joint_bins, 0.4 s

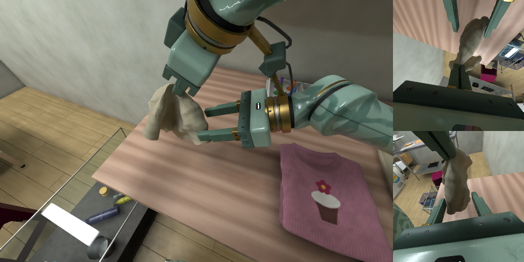R joints 83 44 -67 129 99 -47 8, 439 17 150, 10 90 -42, 99 -11 0, 60. L joints 144 11 -97 107 159 -135 36, 448 71 231, 30 42 -86, -94 28 -20, 3. Torso joints 190. Base. Head 8 50. Camera 212 10 396, 63 9 -77, 13 -99 0

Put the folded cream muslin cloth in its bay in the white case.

128 127 128 129 124 129 132 140 133 124 123 129 125 131 123 10 128 128 128 128 128 128
